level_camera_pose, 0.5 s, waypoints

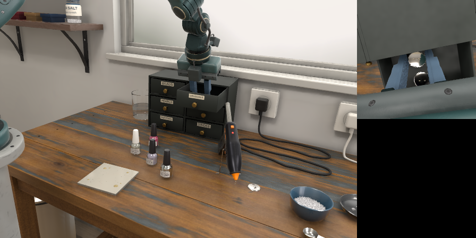R 76 226 815, 15 93 35, 92 0 -39, 28. Camera 368, 1 35 94, 100 -4 0
R519556454515593535592500461028

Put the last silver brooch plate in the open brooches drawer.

R519557454515593535592500461043
